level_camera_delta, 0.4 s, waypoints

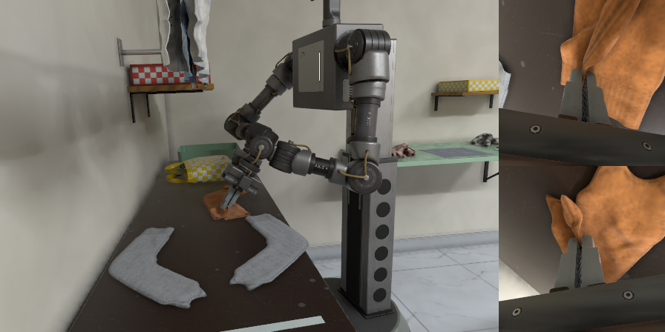R -64 331 1304, -47 87 -15, 88 46 -14, 3. L -85 333 1015, -54 83 -13, 80 56 23, 3. Base. Camera 1162, -1 20 98, 100 4 0

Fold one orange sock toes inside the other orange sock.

R525505495499505494501 L525505505501495498501 B500500500
